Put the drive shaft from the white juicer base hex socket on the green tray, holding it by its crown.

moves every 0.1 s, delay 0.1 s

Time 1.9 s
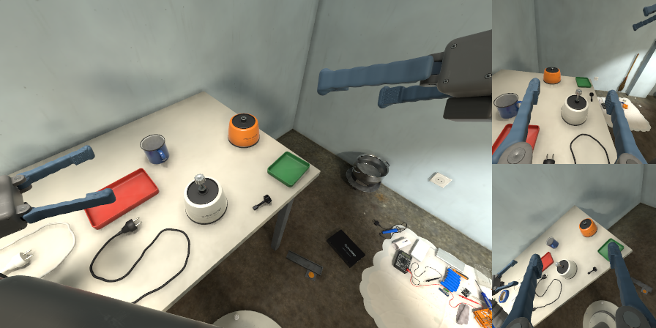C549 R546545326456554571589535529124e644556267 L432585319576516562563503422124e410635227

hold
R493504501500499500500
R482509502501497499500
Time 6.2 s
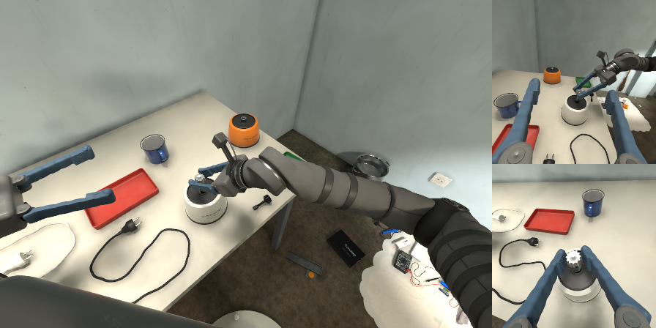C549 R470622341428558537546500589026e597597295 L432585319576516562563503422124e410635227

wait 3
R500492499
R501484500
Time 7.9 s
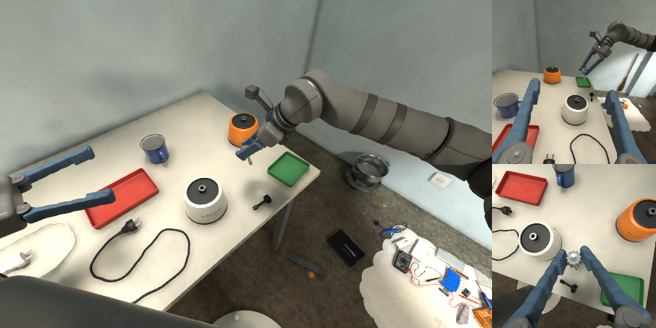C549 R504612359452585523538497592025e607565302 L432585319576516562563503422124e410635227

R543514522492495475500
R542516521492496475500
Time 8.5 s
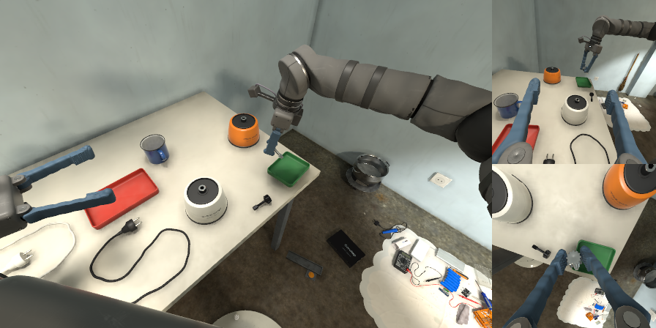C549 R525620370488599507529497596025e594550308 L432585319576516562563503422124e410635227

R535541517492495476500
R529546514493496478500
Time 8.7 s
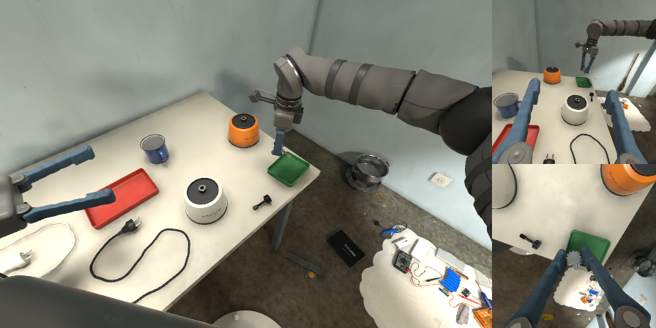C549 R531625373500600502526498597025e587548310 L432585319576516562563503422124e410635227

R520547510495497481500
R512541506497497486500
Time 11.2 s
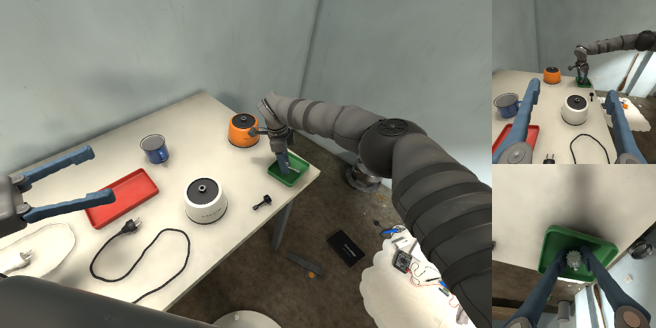C549 R541653377526596495521500598025e565564313 L432585319576516562563503422124e410635227

hold
hold
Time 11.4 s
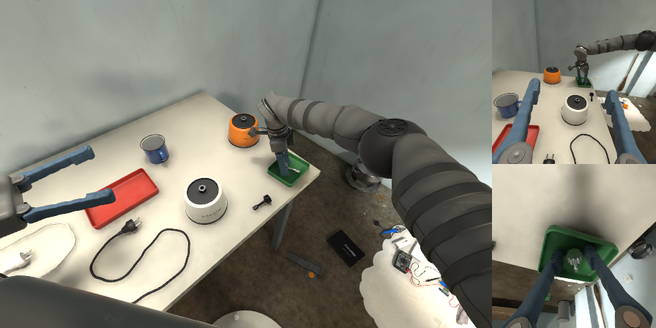C549 R541653377526596495521500598042e565564313 L432585319576516562563503422124e410635227

R500494500
R500483500
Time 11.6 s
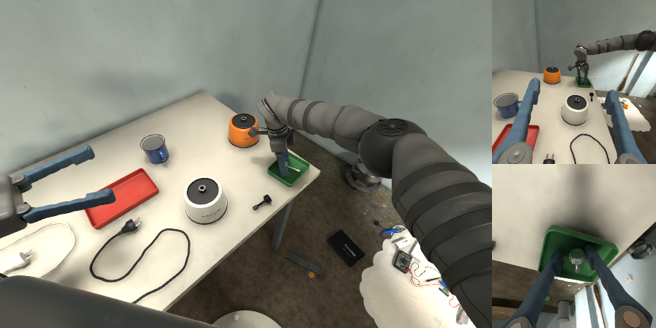C549 R541653377526596495521500598042e565564313 L432585319576516562563503422124e410635227

R500472499501501503500
R499467498503502509500
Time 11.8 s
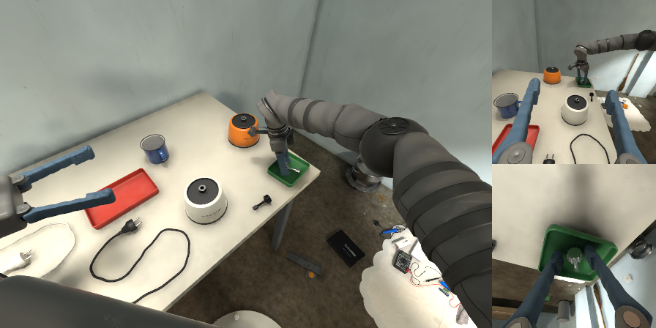C549 R541652377526596495521499598042e565563313 L432585319576516562563503422124e410635227

R499468498505503515500
R498472497506504519500
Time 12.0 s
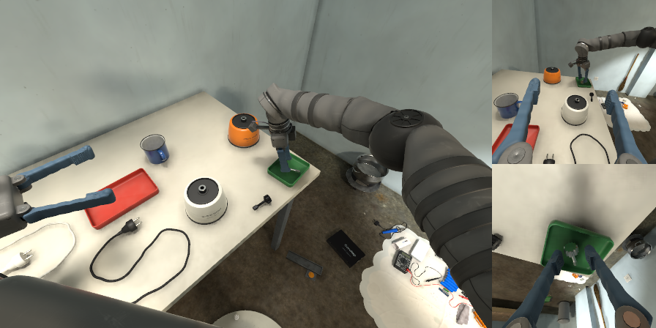C549 R541647377523597496522499598042e570559313 L432585318576516562563503422124e410635227

R497476497507505521500
R497479498507505522500e560504485
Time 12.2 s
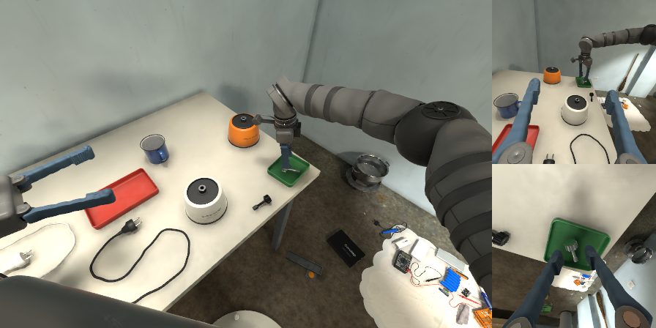C549 R541642377514599499524498597042e579556312 L432585318577516562563503422124e410635227

R498481498507505523500
R498482497507505523500
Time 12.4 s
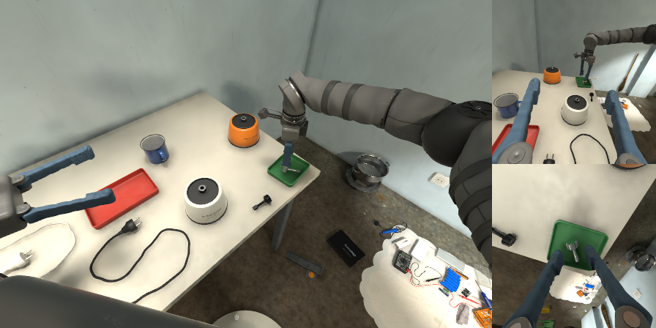C549 R540638376502600503527496596042e589555310 L432585318577516562563503422124e410635227

R498482497507505523500
R498483496508505522500
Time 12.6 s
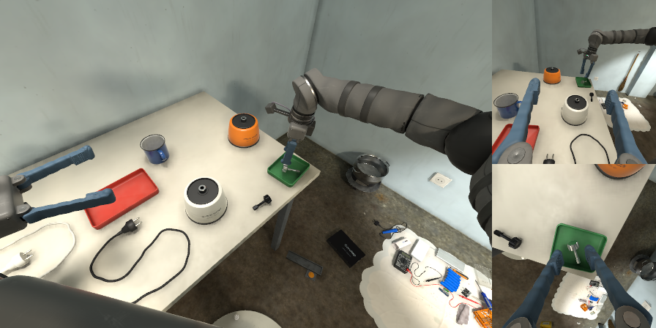C549 R540635376490599507530496595042e598557307 L432585318577516562563503422124e410635227

R498483496508505522500
R498483496508505522500
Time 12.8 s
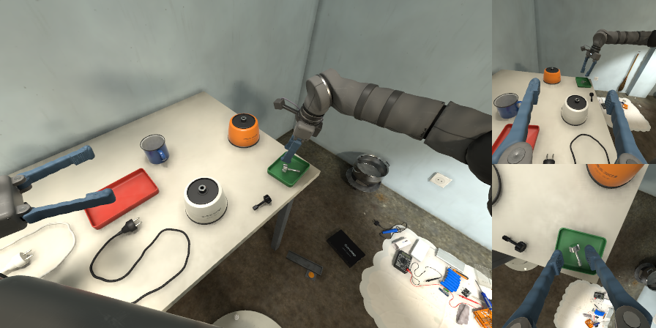C549 R539633375478597512533496594042e606560303 L432585318577516562563503422124e410635227

R498482495507504523500
R499482495508504523500
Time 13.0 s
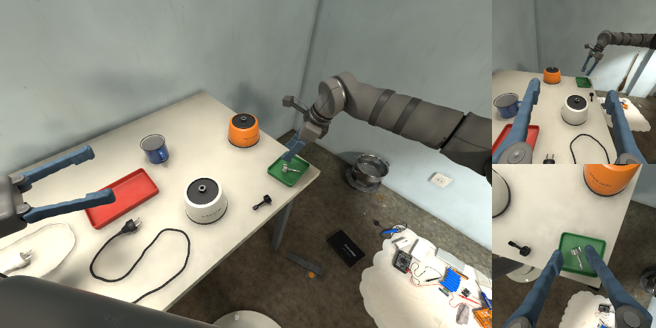C549 R539630375467593517536496593042e613563299 L432585318577516562563503422124e410635227

R499482494508504523500
R500481492508505523500
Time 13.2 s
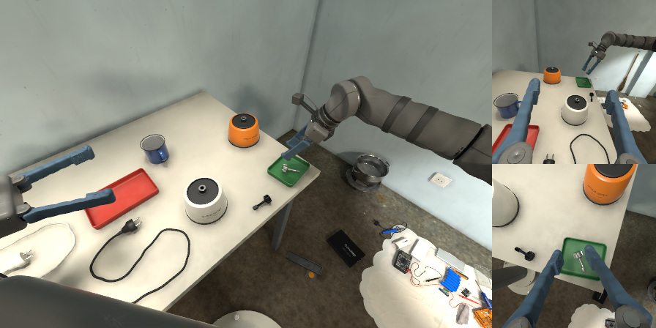C549 R539627374456587522539497592042e619567294 L432585318577516562563503422124e410635227

R500479491507505522500
R500478489507505521500
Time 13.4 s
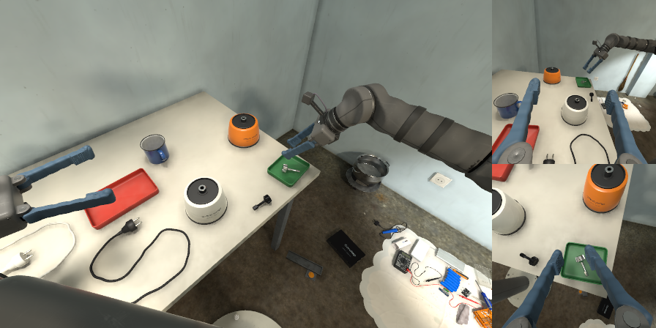C549 R538624373446580527542497591042e624572289 L432585319577516562563503422124e410635227

R500480490506504517500
R500488493504502511500
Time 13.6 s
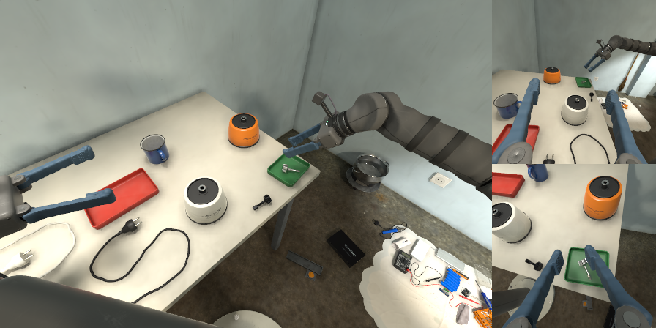C549 R539620371438572532544499590042e628575283 L432585318577516562563503422124e410635227

hold
hold
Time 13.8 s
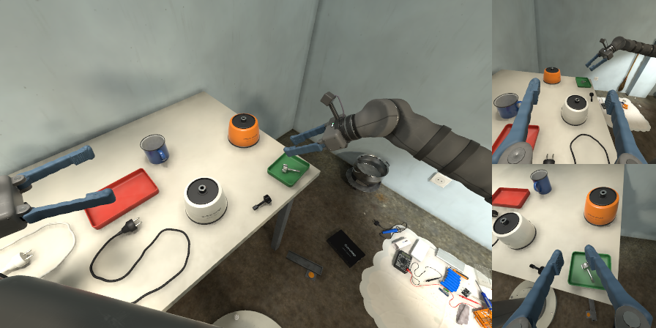C549 R539618370434566535546500589042e631578279 L432585318577516562563503422124e410635227

hold
R501500500
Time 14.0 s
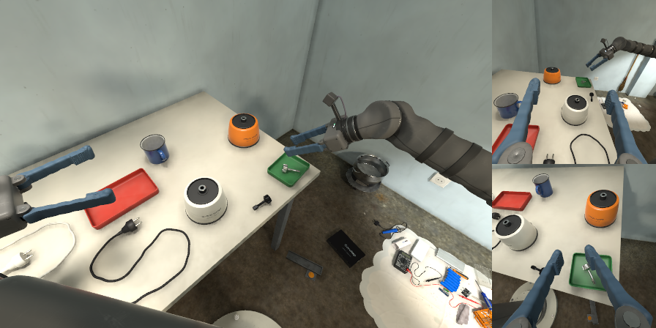C549 R538617369432565535546500589042e631579278 L432585319576516562563503422124e410635227

hold
hold
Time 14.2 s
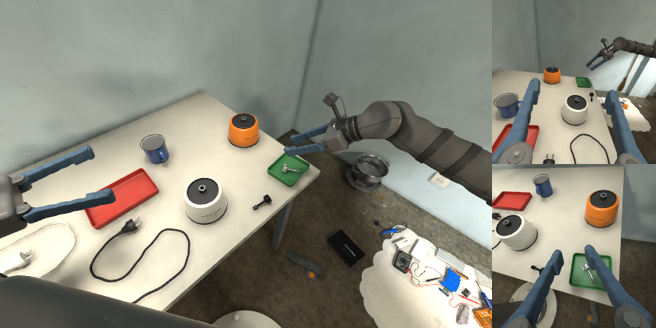C549 R539617369432565535546500589042e631579278 L432585319576516562563503422124e410635227

hold
hold
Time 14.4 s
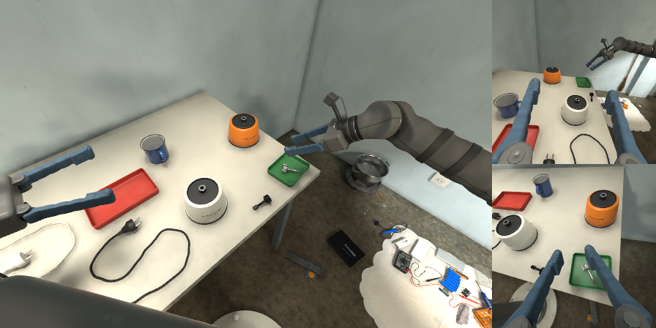C549 R539617369432565535546500589042e631579278 L432585319576516562563503422124e410635227

hold
hold
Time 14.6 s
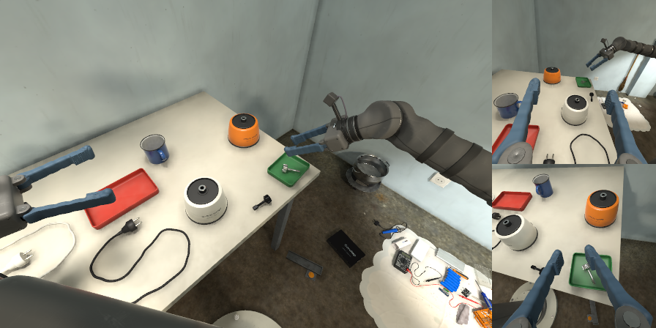C549 R539617369432565535546500589042e631579278 L432585319576516562563503422124e410635227

hold
hold
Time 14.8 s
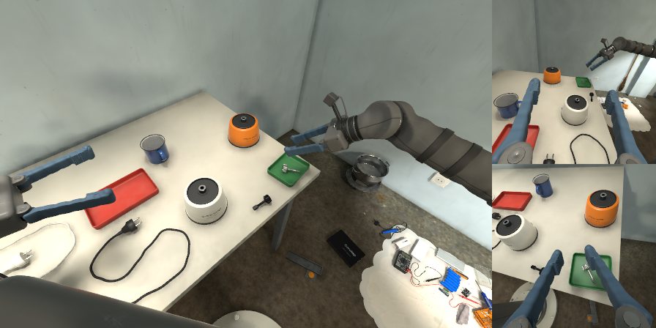C549 R539617369432565535546500589042e631579278 L432585319576516562563503422124e410635227

done
